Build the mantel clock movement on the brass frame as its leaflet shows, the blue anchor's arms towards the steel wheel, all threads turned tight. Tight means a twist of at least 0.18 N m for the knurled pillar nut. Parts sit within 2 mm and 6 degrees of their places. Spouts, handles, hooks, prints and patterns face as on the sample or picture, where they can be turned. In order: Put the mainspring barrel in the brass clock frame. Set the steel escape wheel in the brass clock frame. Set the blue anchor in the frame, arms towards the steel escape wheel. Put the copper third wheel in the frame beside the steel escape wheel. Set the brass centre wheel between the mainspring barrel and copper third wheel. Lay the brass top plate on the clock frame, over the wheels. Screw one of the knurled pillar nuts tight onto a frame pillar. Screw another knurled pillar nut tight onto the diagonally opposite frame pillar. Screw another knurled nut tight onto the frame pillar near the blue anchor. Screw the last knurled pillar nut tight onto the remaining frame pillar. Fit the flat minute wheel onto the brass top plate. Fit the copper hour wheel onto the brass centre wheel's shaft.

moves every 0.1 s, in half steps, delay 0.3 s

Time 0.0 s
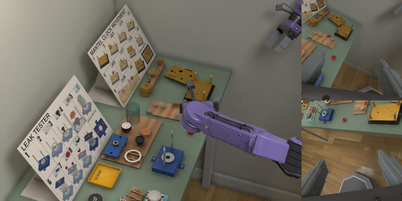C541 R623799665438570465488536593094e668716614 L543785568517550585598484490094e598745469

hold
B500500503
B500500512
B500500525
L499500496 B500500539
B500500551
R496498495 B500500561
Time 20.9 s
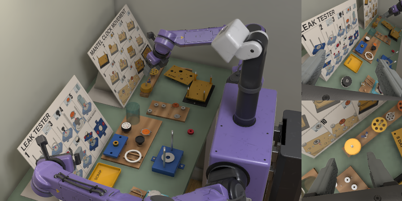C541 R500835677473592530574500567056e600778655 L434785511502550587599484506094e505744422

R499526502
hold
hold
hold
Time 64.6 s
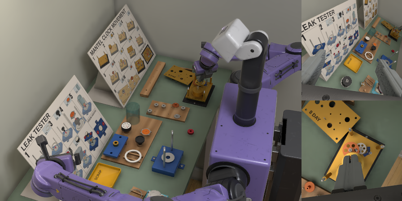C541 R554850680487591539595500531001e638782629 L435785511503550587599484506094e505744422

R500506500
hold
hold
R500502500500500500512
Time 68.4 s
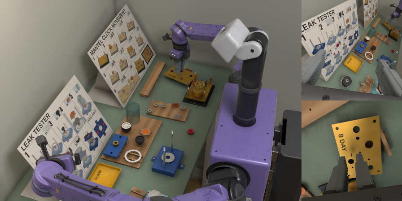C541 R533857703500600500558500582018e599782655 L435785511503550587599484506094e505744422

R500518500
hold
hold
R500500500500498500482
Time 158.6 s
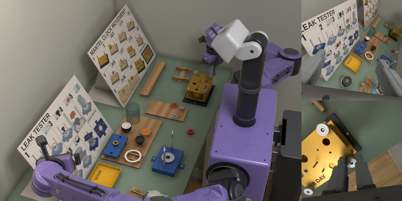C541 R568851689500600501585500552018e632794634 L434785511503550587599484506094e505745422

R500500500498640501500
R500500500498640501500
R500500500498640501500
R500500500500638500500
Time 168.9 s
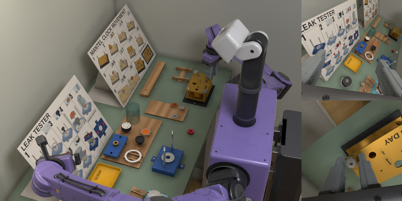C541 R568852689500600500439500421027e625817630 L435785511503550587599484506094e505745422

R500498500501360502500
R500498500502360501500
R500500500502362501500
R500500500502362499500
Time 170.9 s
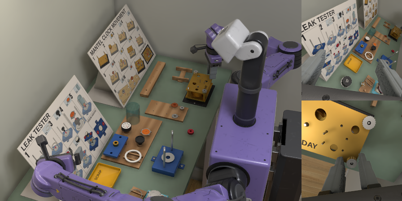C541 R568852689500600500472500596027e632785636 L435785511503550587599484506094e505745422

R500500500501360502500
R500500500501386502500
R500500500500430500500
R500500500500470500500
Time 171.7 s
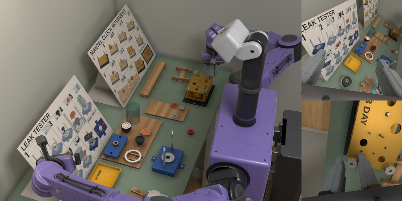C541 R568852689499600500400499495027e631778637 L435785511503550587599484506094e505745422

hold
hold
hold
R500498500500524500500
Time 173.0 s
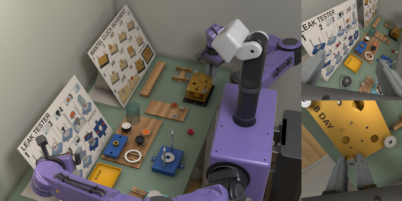C541 R568852689499600500442500581019e632783636 L435785511503550587599484506094e505745422

R500500500500642500500
R500500500500644500500
R500500500500642500500
R500500500500642500500
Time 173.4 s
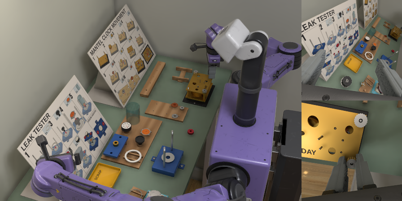C541 R568852689500600500509500600019e632787636 L435785511503550587599484506094e505745422

R500502500498642499500
R500502500498642499500
R500502500498642499500
R499502498500642500500
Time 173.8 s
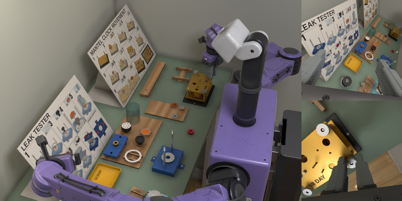C541 R568852689499600500579501561019e632792635 L435785511503550587599484506094e505745422

R500502500500642500500
R500502500500642500500
R500502500498642501500
R500502500498642501500
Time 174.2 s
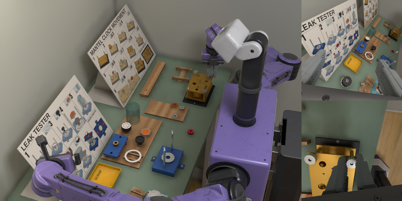C541 R568852689500600500599500484019e631798634 L435785511503550587599484506094e505745422

R500502500498642501500
R500502500500642500500
R500502500499642498500
R500502500499642498500
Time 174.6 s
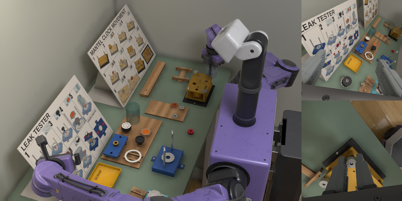C541 R568852689499600500547500412019e629807632 L434785511503550587599484506094e505745422

R500502500498642499500
R500502500498642501500
R500502500498616501500
R500502500500574500500
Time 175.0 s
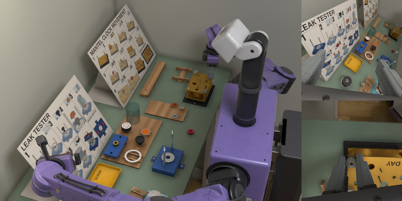C541 R568852689500600500477500403019e627812631 L435785511503550587599484506094e505745422

hold
hold
hold
hold
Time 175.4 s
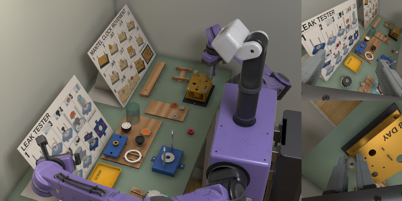C541 R568852689499600500420499440018e624819630 L435785511503550587599484506094e505745422

R499502498498500501510
R499502498498500501509
hold
R500498500500500500500
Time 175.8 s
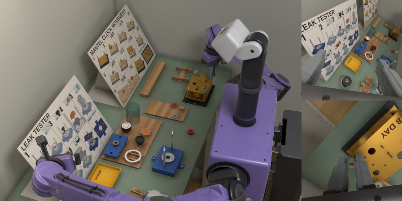C541 R568852689500600500418500443018e624819630 L435785511503550587599484506094e505745422

R500498500502476499500
R500498500502432499500
R500500500502390499500
R500500500500368500500
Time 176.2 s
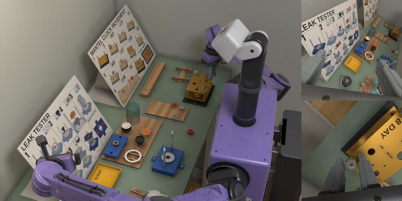C541 R568852689499600500418499443027e624819630 L435785511503550587599484506094e505745422

R501500502501362502500
R500498500501362502500
R502498499501362502500
R500498500500362500500
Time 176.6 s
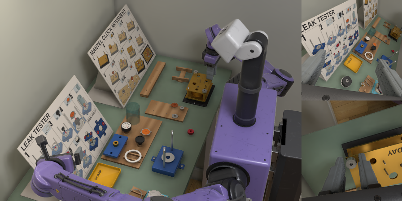C541 R568852689500600500465500406027e626814631 L435785511503550587599484506094e505745422

R500498500502360499500
R500500500500360500500
R500500500501360502500
R500500500501362502500
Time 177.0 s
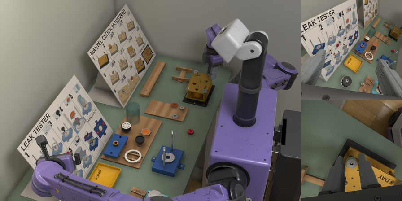C541 R568852689500600500553500415027e630805633 L435785511503550587599484506094e505745422

R500500500501362502500
R500498500502362501500
R500498500502360499500
R500498500502360501500
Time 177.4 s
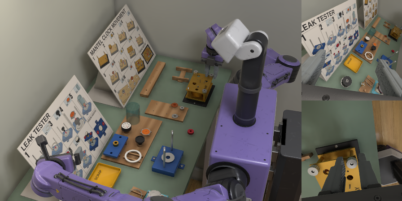C541 R568852689499600500596500471027e631800634 L435785511503550587599484506094e505745422

R500500500500360500500
R502500499500362500500
R502500499500362500500
R500500500501360502500
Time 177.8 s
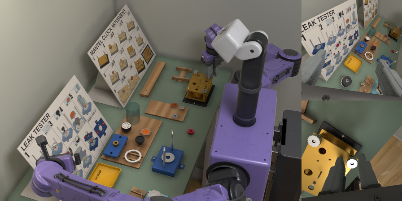C541 R568852689500600500586500551027e632794635 L434785511503550587599484506094e505745422

R500498500501360502500
R500500500501360502500
R500498500500362500500
R500500500500360500500
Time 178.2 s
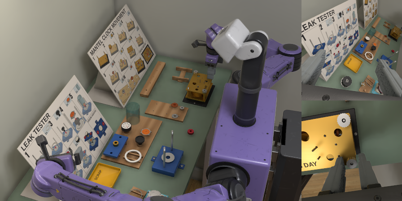C541 R568852689500600500522500598027e632788635 L435785511503550587599484506094e505745422

R500500500500360500500
R500500500501360502500
R500500500501362502500
R500498500501362502500
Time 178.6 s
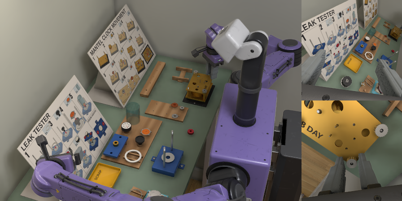C541 R568852689500600500435500576027e632782636 L435785511503550587599484506094e505745422

R500498500502386499500
R500500500502428499500
R500500500
hold
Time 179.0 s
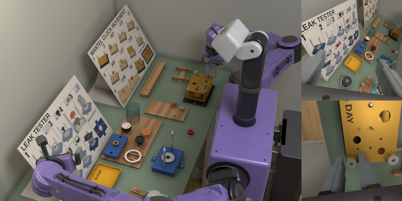C541 R568852689499600500401499516027e632780636 L435785511503550587599484506094e505745422

hold
hold
R500500500500500500473
hold
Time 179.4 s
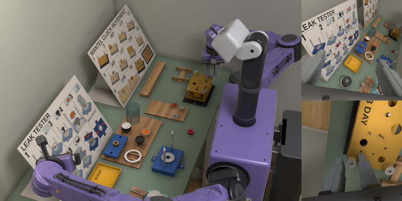C541 R568852689499600500400499494027e631778637 L435785511503550587599484506094e505745422

hold
hold
R500500500500524500500
R500500500498564501500
R500500500498604501500
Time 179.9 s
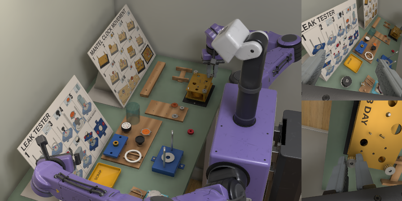C541 R568852689499600500400499494018e631778637 L435785511503550587599484506094e505745422

R500500500498628501500e500514500
R499500498500634500500
R499500498500634500500
R499500498500636500500
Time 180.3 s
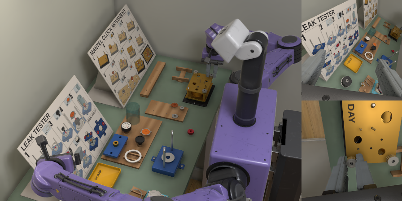C541 R568852689499600500405500531019e632780636 L435785511503550587599484506094e505745422

R500500500500636500500
R502500501500636500500
R502500499500636500500
R502500499498636501500
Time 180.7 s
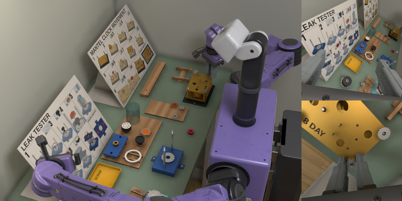C541 R568852689499600500454500589019e632783636 L434785511503550587599484506094e505745422

R500500500498634499500
R500500500498636499500
R500500500499634498500
R500500500500636500500
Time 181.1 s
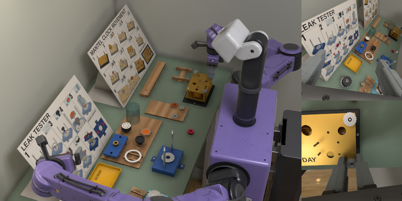C541 R568852689499600500530500595019e633787635 L435785511503550587599484506094e505745422

R500500500500636500500
R500500500500634500500
R500500500498636499500
R500500500498634499500
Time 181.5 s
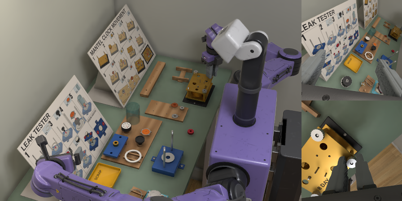C541 R568852689499600500588500547019e632792635 L434785511503550587599484506094e505745422

R500500500498634501500
R500500500500636500500
R500500500500636500500
R500500500500636500500
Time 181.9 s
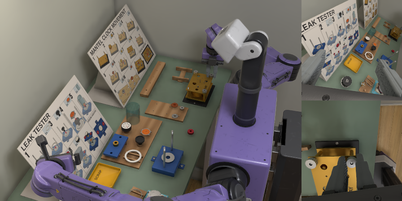C541 R568852689500600500596500471019e632798634 L434785511503550587599484506094e505745422

R500500500498636501500
R499500498498610501500
R500500500500570500500
hold
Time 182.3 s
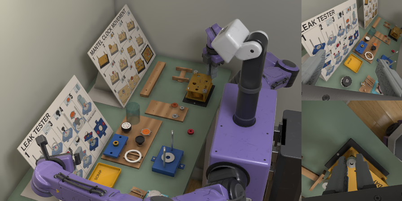C541 R568852689500600500547500412019e630805633 L434785511503550587599484506094e505745422

hold
hold
hold
R500500500500546500500
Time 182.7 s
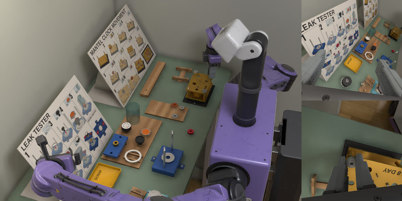C541 R568852689499600500510500400018e629809632 L435785511503550587599484506094e505745422

R500500500500588500500
R500502500498624501500
R500502500498626501500
R500502500498592499500
R500500500499550498500
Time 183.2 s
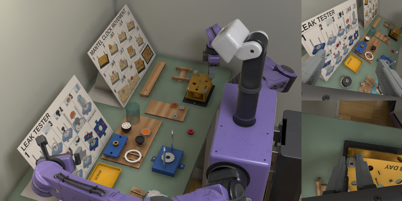C541 R568852689499600500490500400019e628811631 L435785511503550587599484506094e505745422

hold
R500500500500506500500
hold
R500500500500502500510
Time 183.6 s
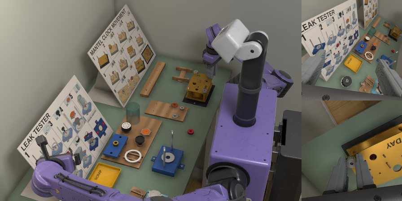C541 R568852689500600500438500422018e626816631 L435785511503550587599484506094e505745422

R500500500500502500508
hold
hold
R499500498500492500500
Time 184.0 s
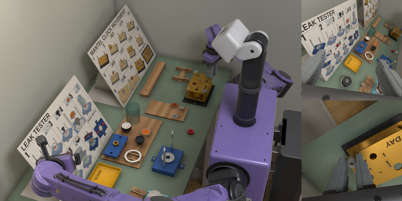C541 R568852689500600500436500423028e625816631 L435785511503550587599484506094e505745422

R499500498501454502500
R500498500501412502500
R500496500501378502500
R500496500500366500500
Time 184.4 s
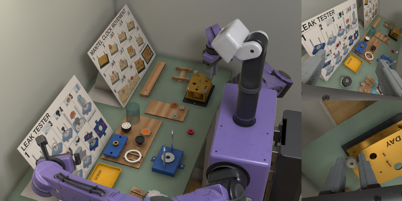C541 R568852689500600500436500423026e625816631 L435785511503550587599484506094e505745422

R500496500500362500500
R500496500502362499500
R500498500502362501500
R500498500501362502500
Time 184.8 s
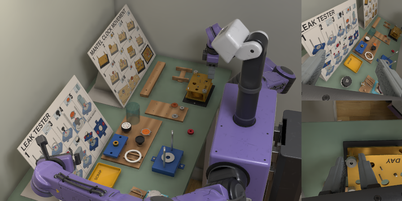C541 R568852689499600500491500400026e628811632 L435785511503550587599484506094e505745422

R500496500501362502500
R502496499500362500500
R500496500502362499500
R500496500502362499500
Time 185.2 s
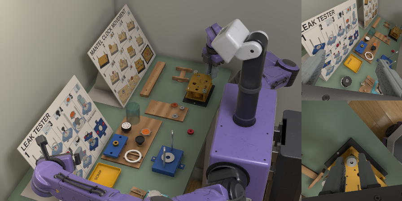C541 R568851689499600500566500425026e630803633 L435785511503550587599484506094e505745422

R500496500501362502500
R500498500501362502500
R500498500501362502500
R500498500501362502500
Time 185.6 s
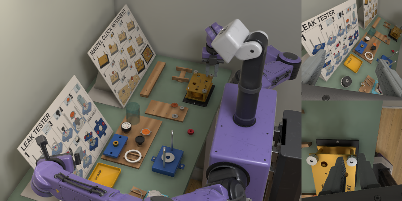C541 R568851689500600500600500497026e632796634 L435785511503550587599484506094e505745422

R500496500500362500500
R500496500500362500500
R500496500502362499500
R502496499501362502500
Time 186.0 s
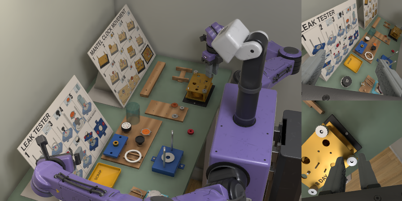C541 R568850689499600500571501570026e632790635 L435785511503550587599484506094e505745422

R502496499501362502500
R502496499501362502500
R500498500500362500500
R500496500500370500500
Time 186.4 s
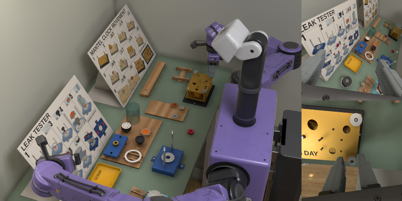C541 R568850689500600500498500600026e632785636 L434785511503550587599484506094e505745422

R498486501500406500500
R497474497500448500518
R487460485500476500500
R475456472500480500500
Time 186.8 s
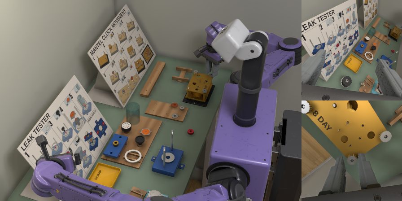C541 R568849689500600500427500568026e632781636 L435785511503550587599484506094e505745422

R457466452500472500500
R442484436500462500500
R432496424500456500500e487490512
R429502421500452500500
